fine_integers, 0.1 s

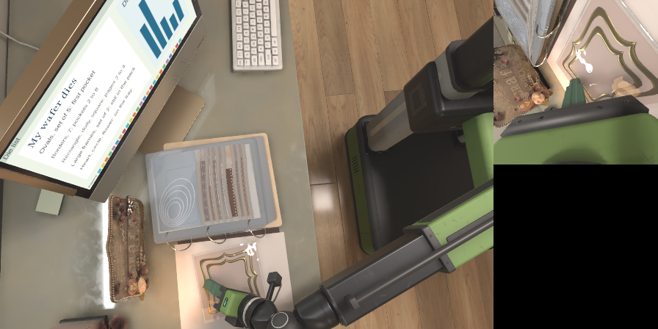R 265 -812 19, -29 -62 -73, 31 66 -68, 0. Camera 152 -705 973, -18 1 -98, 8 100 -1
26542,-81155,1901,-5968,-27193,10728,0

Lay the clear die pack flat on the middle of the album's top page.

26434,-77544,1698,-5995,-27229,10594,29
